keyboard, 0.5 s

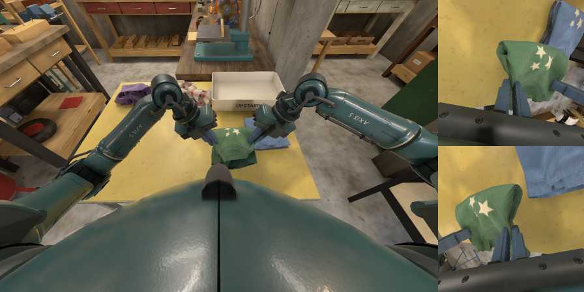R 109 383 299, -46 89 1, 89 46 -2, 6. L -19 382 295, 47 88 2, 88 -47 5, 7. Base. Head 0 54. Camera 1324, 0 81 58, 100 0 0

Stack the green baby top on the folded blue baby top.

R> d18 w14 x3 L> d18 w14
